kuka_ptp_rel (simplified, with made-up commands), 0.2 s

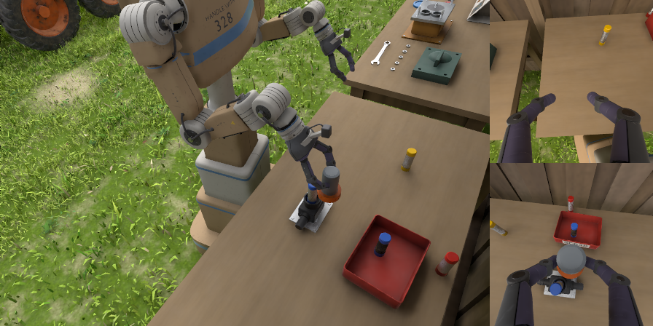R joints 11 4 1 118 12 -91 83, 479 -328 1085, 62 -6 -78, -10 -99 0, 33, tips 0 -26 145, 0 24 146. L joints -3 2 -15 125 7 -83 86, 417 193 1041, 61 -13 -78, -21 -98 0, 50, tips 0 33 146, 0 -33 146. Torso joints 688. Base. Camera 556 -841 1711, -35 58 -74, 91 40 -11

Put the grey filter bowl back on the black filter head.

R: PTP_REL {A1 -4.48, A2 0.39, A3 -2.61, A4 5.66, A5 -0.19, A6 -1.05, A7 1.16}
R: GRIP(18.5)
L: GRIP(50.0)
